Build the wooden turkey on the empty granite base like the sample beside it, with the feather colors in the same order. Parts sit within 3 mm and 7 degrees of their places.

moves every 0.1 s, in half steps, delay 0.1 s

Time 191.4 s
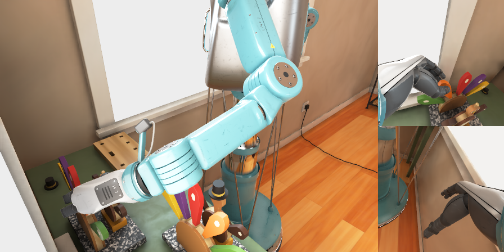C530 R573655560500600500400500505096t515488623i521606624m504606625e623541557 L447586344449563558576502565029t515475624i521431625m504431625e541547380

L524444521t500506500
L537474545e562488521
L548494553e563496532
L549502549e557500537
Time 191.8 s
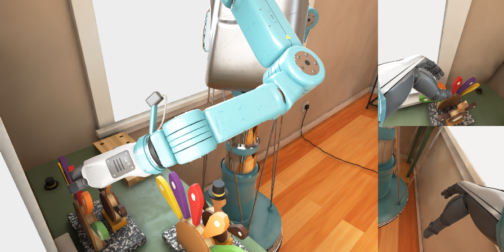C530 R573655560500600500400500505096t515488623i521606624m504606625e623541557 L453577350449564558576502565044t515483624i521424625m504424625e551542380

L541500535e543500532
L530498523e529498521
L517498510e516498509
hold
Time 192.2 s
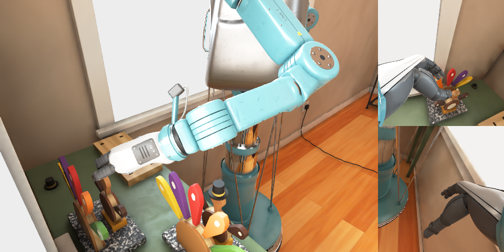C530 R573655560500600500400500505096t515488623i521606624m504606625e623541557 L461577357449564558576502565044t515483624i521424625m504424625e561542386

hold
hold
B502504504
B509514516
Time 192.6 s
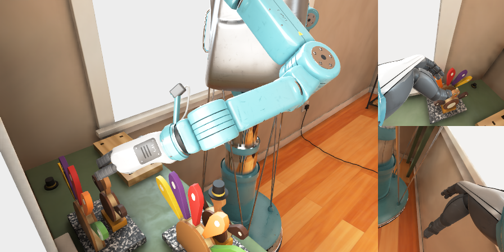C530 R573655560500600500400500505096t515488623i521606624m504606625e623541557 L462576357449563558576502565044t515483624i521424625m504424625e562542387

B517526532
B523537544
B526541548
B525539546
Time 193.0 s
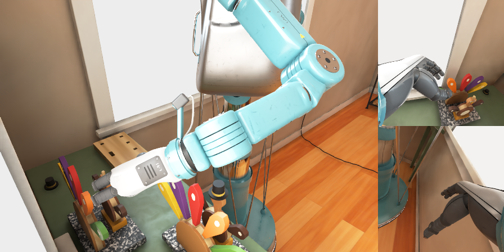C530 R554655552500600500400500494096t515488623i521606624m504606625e607541555 L464577338443563553569502572044t515483624i521424625m504424625e561542380

B519530536
B511517521
hold
hold
